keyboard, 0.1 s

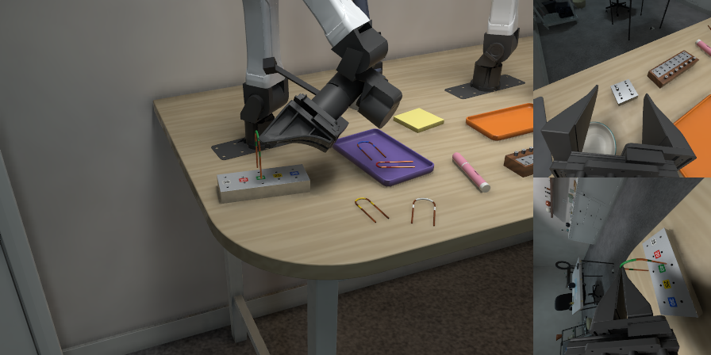R -20 458 899, -67 46 -58, -11 72 68, 1. L 656 489 1063, -15 48 -86, -94 20 27, 75. Camera 571, -2 51 86, 100 4 0

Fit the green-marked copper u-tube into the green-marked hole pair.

R> f1 w1 x1
